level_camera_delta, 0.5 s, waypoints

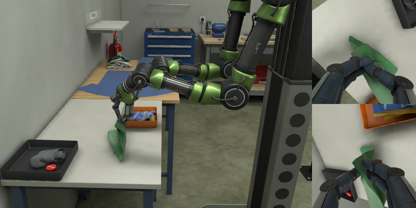R -136 503 1313, -43 90 -4, 90 42 -10, 0, tips 0 -7 146, 12 5 147, -12 5 147. L -140 507 1100, -17 98 3, -76 -15 63, 0, tips 0 9 142, 12 4 143, -12 -3 147. Base. Camera 686, 0 37 93, 100 -1 0

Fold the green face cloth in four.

R549546500502498515500t500522488i500483491m500482491 L546543499499500497501t500488494i500507496m500517491 B500500500
